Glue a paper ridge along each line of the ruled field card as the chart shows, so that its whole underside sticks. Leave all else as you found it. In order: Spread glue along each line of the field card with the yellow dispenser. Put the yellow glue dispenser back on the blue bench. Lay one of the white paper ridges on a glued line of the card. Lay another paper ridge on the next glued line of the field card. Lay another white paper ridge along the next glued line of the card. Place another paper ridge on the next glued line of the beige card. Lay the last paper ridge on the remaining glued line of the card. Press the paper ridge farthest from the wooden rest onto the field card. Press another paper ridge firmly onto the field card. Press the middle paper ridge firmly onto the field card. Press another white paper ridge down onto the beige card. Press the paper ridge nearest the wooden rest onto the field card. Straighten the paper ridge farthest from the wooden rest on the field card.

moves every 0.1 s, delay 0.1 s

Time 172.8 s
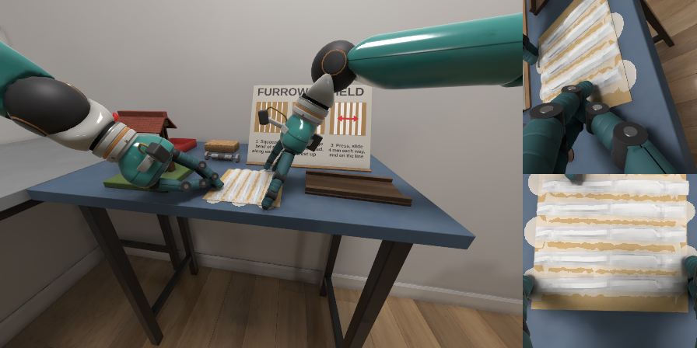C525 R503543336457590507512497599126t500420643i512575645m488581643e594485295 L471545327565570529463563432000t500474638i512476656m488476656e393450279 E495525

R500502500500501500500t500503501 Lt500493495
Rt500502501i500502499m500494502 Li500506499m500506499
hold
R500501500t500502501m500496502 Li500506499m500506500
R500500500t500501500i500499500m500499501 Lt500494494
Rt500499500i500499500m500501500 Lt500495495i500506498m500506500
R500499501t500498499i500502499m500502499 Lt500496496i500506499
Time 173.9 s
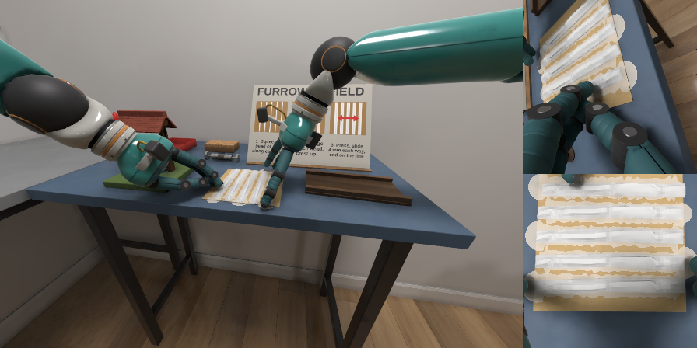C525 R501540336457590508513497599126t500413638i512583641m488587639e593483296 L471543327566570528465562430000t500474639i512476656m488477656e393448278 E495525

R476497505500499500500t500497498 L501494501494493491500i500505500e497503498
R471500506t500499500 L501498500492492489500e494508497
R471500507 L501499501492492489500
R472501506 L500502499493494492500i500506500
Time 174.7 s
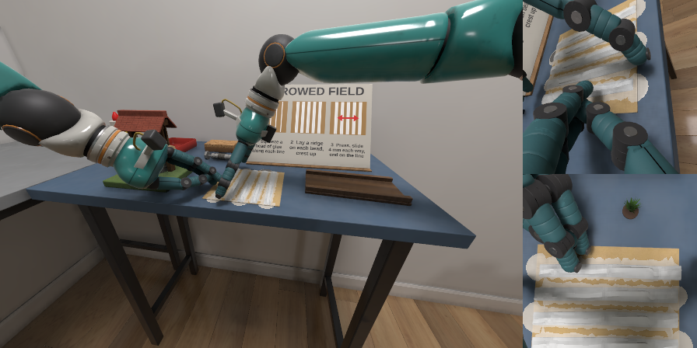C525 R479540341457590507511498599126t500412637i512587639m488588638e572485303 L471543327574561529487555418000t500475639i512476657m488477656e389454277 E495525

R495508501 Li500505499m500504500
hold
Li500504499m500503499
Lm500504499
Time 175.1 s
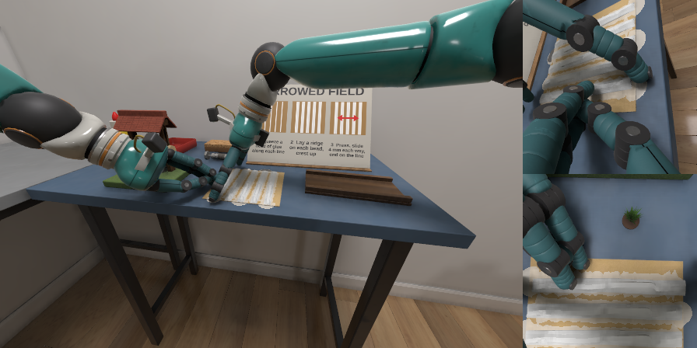C525 R478542341457590507511497599126t500412637i512587639m488588638e570486302 L471543327574561529486555418000t500475639i512477656m488477656e389454277 E495525

hold
Lt500493495i500505499m500505498
Lm500506498
Lm500504498
Lm500504499
Lt500494494
Lm500505500
hold
Li500505499m500505501
R501500500t500507505i500492505m500492506 Lt500493494m500504500
R501500499t500500501i500499500m500499500
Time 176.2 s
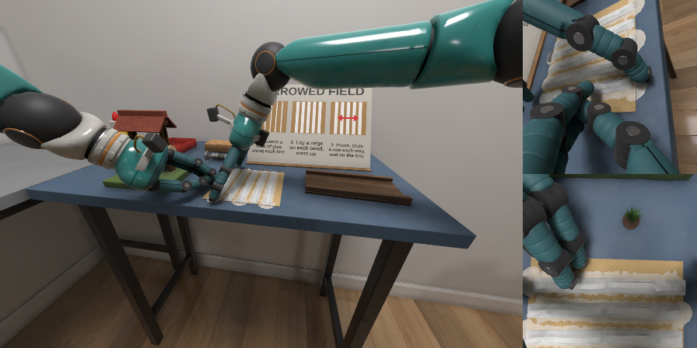C525 R478542341457590507511497599126t500413638i512586639m488587639e570486302 L471543326574561529486555418000t500475638i512477656m488477656e389454277 E495525

Rt500503502i500497502m500496502 Lm500504499
Rt500505503i500497503m500494504 Lt500493494
Ri500498502m500497503 Lm500504499
Ri500496503m500496503 Lt500493495i500505500
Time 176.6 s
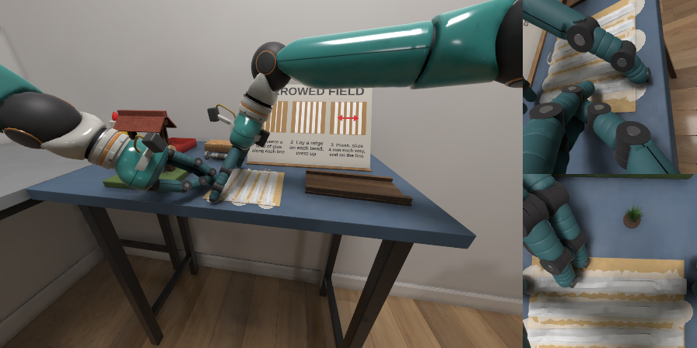C525 R478542341457590507511497599126t500417641i512583642m488582642e571486302 L471543326574561529486555418000t500475638i512477656m488478656e389454277 E495525

Rt500501500i500495502m500495502 Lm500504499
R500502500t500501501i500496502
R500502499t500503501i500497501m500495502 Li500505500
R499502498t500504502i500498501
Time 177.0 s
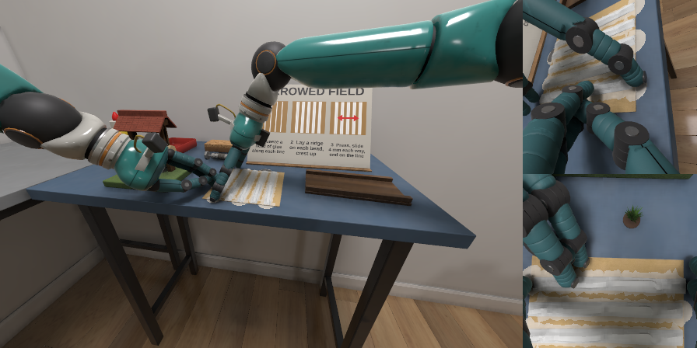C525 R478542341457590507511497599126t500418642i512578644m488580643e571486302 L471543326574561529486555418000t500475639i512476656m488478655e389454277 E495525

Rt500505502i500498501m500495502 Lt500494494i500505499
R498502498m500494503
Li500507498m500505500
Rt500503501 Li500505499
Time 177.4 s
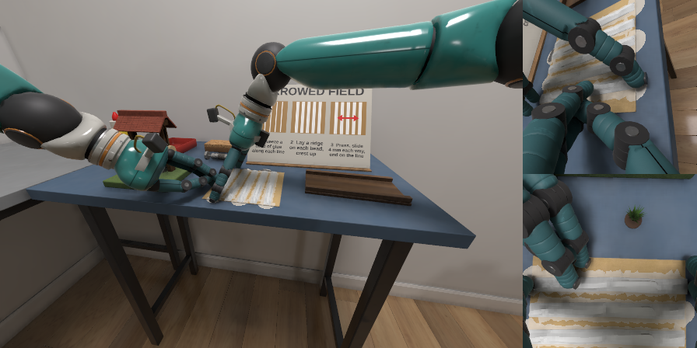C525 R478542340457590507511497599126t500420642i512576645m488582643e570486302 L471543326574561529486555418000t500475638i512477656m488478656e389454277 E495525

Lt500493494i500505499
Lm500504500
hold
R499501499 Lm500504499
R499501498 Lt500493495i500505500
R499501497
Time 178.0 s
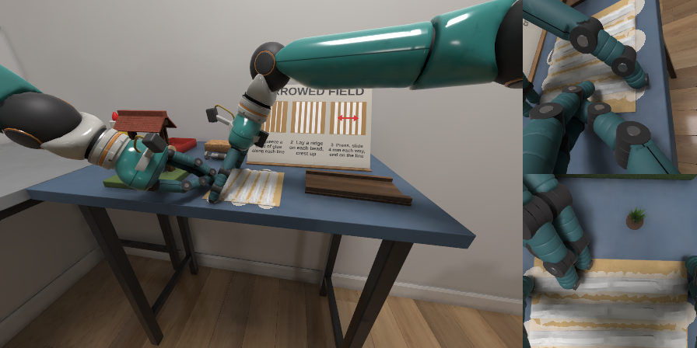C525 R478542340457590507511497599126t500420642i512576645m488581643e570486302 L471543326574561529486555418000t500475638i512477656m488477656e389454277 E495525

Lm500504499
Li500505500
hold
Li500505499
Rt500501501m500496502 Li500507498
R500500500t500499500m500499500 Li500505499
Rt500499499i500502499m500502499 Li500505499m500505500
Rt500497498i500503498m500503498 Lt500494494
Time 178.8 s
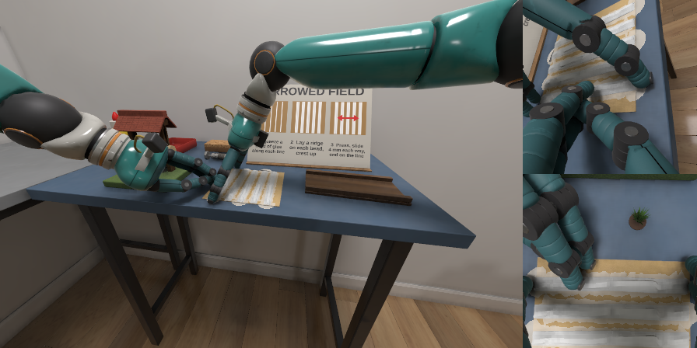C525 R477542339457590507511497599126t500419641i512576645m488582642e571486302 L471543326574561529486555418000t500474638i512476656m488477656e389454277 E495525

R500500501t500496497i500505497m500504497 Lm500505501
Rt500492495i500510494m500507495 Lm500505500
R500496501i500509494 Lm500504500
R500489501i500507495m500504497 Li500505500m500504499
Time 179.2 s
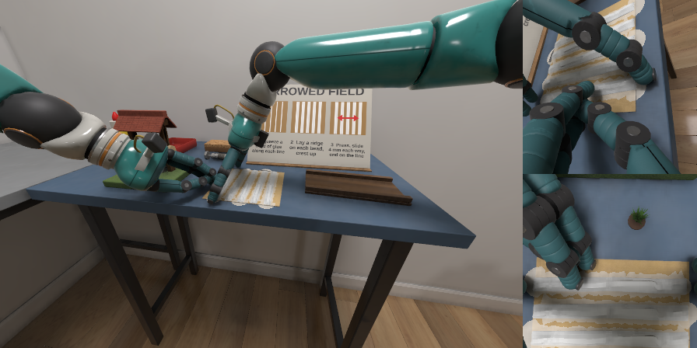C525 R478542340457590507511498599126t500412637i512584640m488588638e571486302 L471543326574561529486555418000t500475638i512477656m488477657e389454277 E495525

R506482500i500504497m500501499e507487502 Lt500493495
R517478499500499499500 Lm500505498
R528475501500498499500 L500498500i500505500
R536474502500499500500 L500494500
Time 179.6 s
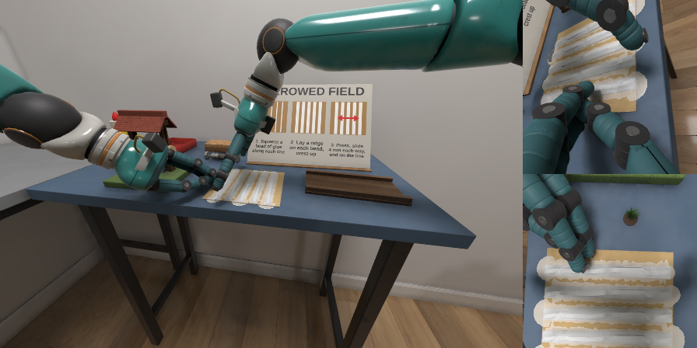C525 R484533340458590507510497599126t500410636i512588637m488589637e577480302 L471543326574561529486555418000t500475639i512476656m488478656e389454277 E495525

R535476502500501501500 L500486498500499500500i500505499
R526481501 L498477494501499500500i500505499m500504500
R514488501499501500500 L497470487501499500500i500506498
L498467481500499500500t500494494i500505499
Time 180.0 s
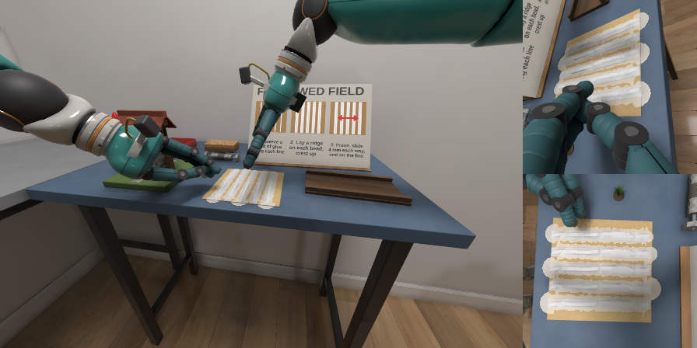C525 R495524340457590507511497599126t500410636i512588637m488589637e587476300 L471534324574560530488556418000t500475639i512476656m488477656e386447272 E495525

R501499500 L502472480i500505499
L507484484499501500500t500494495i500505499
L508494490499502500500t500493495
L505499495
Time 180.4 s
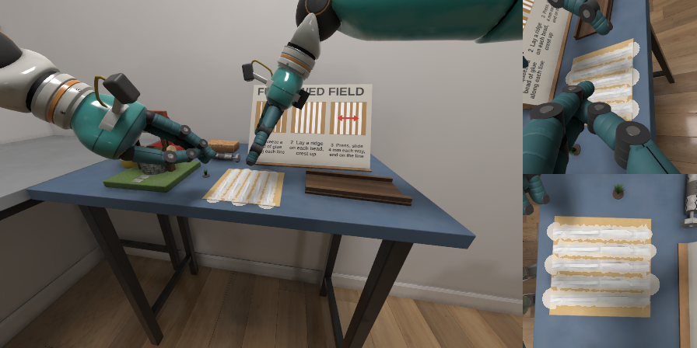C525 R496524340457590507511498599126t500410636i512588637m488589637e587476300 L473526317574561530487556418000t500475638i512477656m488478656e384441268 E495525

L501500499i500505500m500504499
hold
Lt500494495
Lt500499499i500502500m500501500
Lt500524513i500487501m500485501
Lt500558518i500470498m500463498
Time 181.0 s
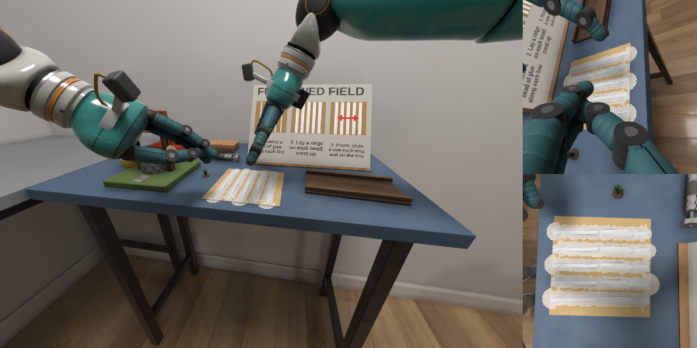C525 R496524340457590507511498599126t500410636i512588637m488589637e587476300 L473526317574561529487555418000t500475639i512476656m488477656e384441268 E495525

Lt500590511i500450491m500449492
Lt500585496i500460491m500462492
Lt500554489i500474492m500477492
Lt500526491i500487495m500488495
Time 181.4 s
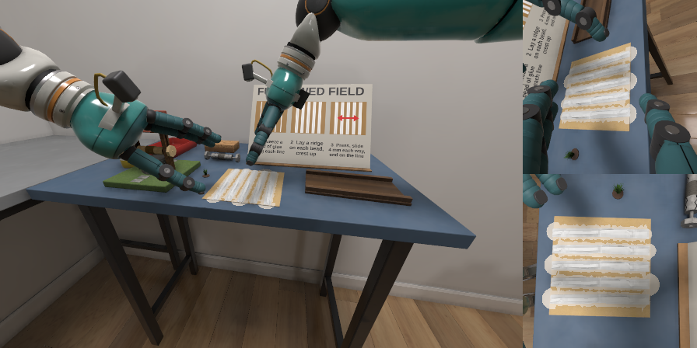C525 R496524340457590507511498599126t500410636i512588637m488589637e587476300 L473526317574561529487555418113t500562651i512432650m488432650e384441268 E495525

Li500494497m500494497
Lt500502499i500498498
Lm500500499
hold
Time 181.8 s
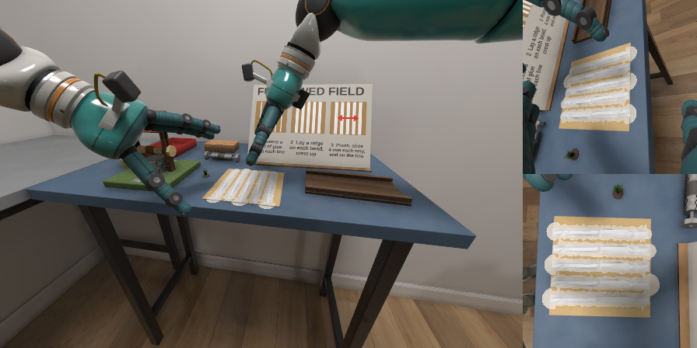C525 R496524340457590507511498599126t500410636i512588637m488589637e587476300 L473526317574561529487555418126t500577646i512425647m488424647e384441268 E495525

hold
Li500501500
Lt500499500m500501500
hold
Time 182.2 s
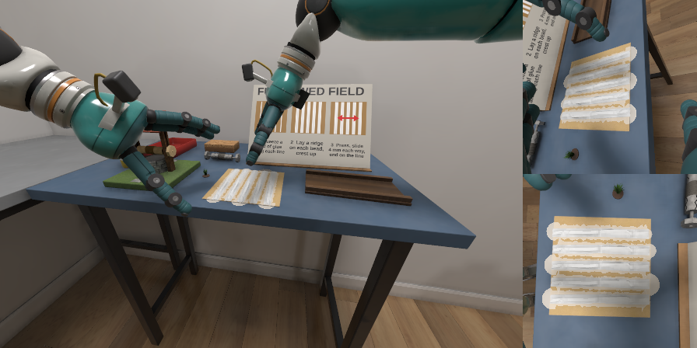C525 R496524340457590507511498599126t500410636i512588637m488589637e587476300 L473526317574561529487555418126t500576646i512426646m488425646e384441268 E495525

hold
hold
hold
hold
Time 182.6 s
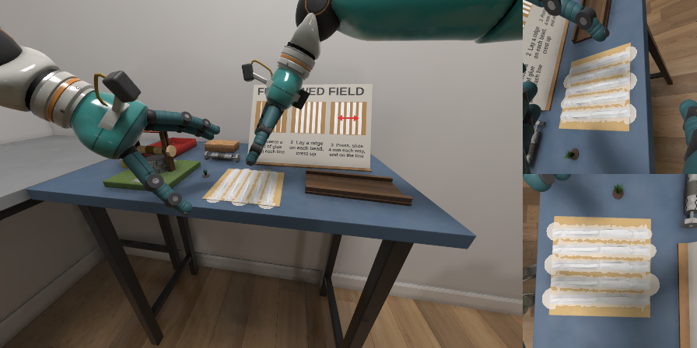C525 R496524340457590507511498599126t500410636i512588637m488589637e587476300 L473526317574561529487555418126t500575646i512426646m488426647e384441268 E495525

done
